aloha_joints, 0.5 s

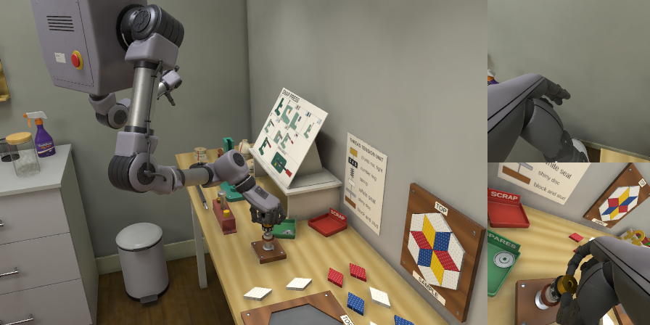R joints -34 8 106 -32 -67 88, 222 -407 102, -1 -1 -100, 31 -95 0, 12, tips 15 26 108, 22 63 109, 5 44 69, -11 40 60, -27 38 56. L joints 17 5 91 -35 -87 92, 546 418 301, 38 6 -92, 2 -100 -5, 96, tips 15 12 123, 26 -105 124, 5 -106 125, -16 -106 122, -40 -102 103. Torso joints 678. Camera -637 -1060 779, 70 60 -40, 64 -77 -4
[0.299, 0.088, 1.595, -0.614, -1.518, 1.612, 1.00, 0.015, 0.012, 0.123, 0.026, -0.105, 0.124, 0.005, -0.106, 0.125, -0.016, -0.106, 0.122, -0.040, -0.102, 0.103, -0.585, 0.142, 1.858, -0.563, -1.175, 1.536, 0.13, 0.015, 0.026, 0.108, 0.022, 0.063, 0.109, 0.005, 0.044, 0.069, -0.011, 0.040, 0.060, -0.027, 0.038, 0.056, 0.678]

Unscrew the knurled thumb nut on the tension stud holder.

[0.299, 0.089, 1.596, -0.614, -1.518, 1.612, 1.00, 0.015, 0.012, 0.123, 0.026, -0.105, 0.124, 0.005, -0.106, 0.125, -0.016, -0.106, 0.122, -0.040, -0.102, 0.103, -0.803, 0.490, 1.900, -0.058, -0.488, 0.675, 0.00, 0.017, 0.039, 0.104, 0.021, 0.051, 0.104, 0.005, 0.044, 0.064, -0.011, 0.041, 0.057, -0.027, 0.039, 0.053, 0.678]
